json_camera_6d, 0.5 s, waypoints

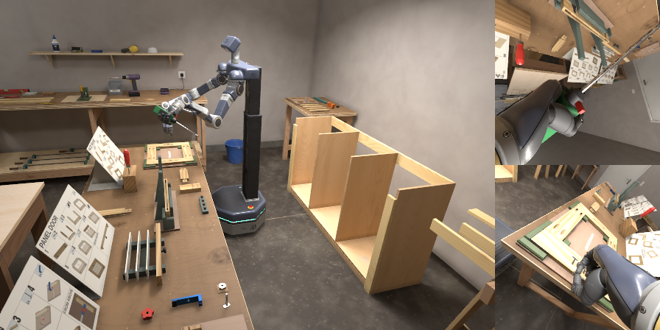R -618 -236 2459, -3 91 42, 36 40 -84, 0, tips 18 39 106, 19 53 107, 6 45 65, -10 42 57, -22 41 52. L -425 -254 1624, 2 6 -100, 46 -89 -5, 0, tips 16 -36 120, 20 -50 123, 5 -43 120, -12 -44 119, -29 -56 109. Base. Camera 924, 3 -91 -42
{"right": {"position": [-0.618, -0.236, 2.459], "rotation": [0.933, -0.127, 0.335, 0.357, 0.404, -0.842], "gripper": 0.000, "thumb": [0.018, 0.039, 0.106], "index": [0.019, 0.053, 0.107], "middle": [0.006, 0.045, 0.065], "ring": [-0.010, 0.042, 0.057], "little": [-0.022, 0.041, 0.052]}, "left": {"position": [-0.425, -0.254, 1.624], "rotation": [0.890, 0.455, 0.045, 0.457, -0.888, -0.049], "gripper": 0.000, "thumb": [0.016, -0.036, 0.120], "index": [0.020, -0.050, 0.123], "middle": [0.005, -0.043, 0.120], "ring": [-0.012, -0.044, 0.119], "little": [-0.029, -0.056, 0.109]}, "base": [0.000, 0.000, 0.000]}

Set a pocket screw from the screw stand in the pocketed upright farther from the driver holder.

{"right": {"position": [-0.562, -0.216, 2.429], "rotation": [0.971, 0.127, -0.201, -0.236, 0.406, -0.883], "gripper": 0.000, "thumb": [0.018, 0.041, 0.105], "index": [0.020, 0.049, 0.105], "middle": [0.006, 0.045, 0.065], "ring": [-0.011, 0.043, 0.057], "little": [-0.021, 0.041, 0.052]}, "left": {"position": [-0.425, -0.255, 1.623], "rotation": [0.889, 0.456, 0.047, 0.458, -0.887, -0.052], "gripper": 0.000, "thumb": [0.014, -0.059, 0.111], "index": [0.020, -0.036, 0.116], "middle": [0.005, -0.043, 0.119], "ring": [-0.012, -0.045, 0.120], "little": [-0.027, -0.053, 0.108]}, "base": [0.000, 0.000, 0.000]}
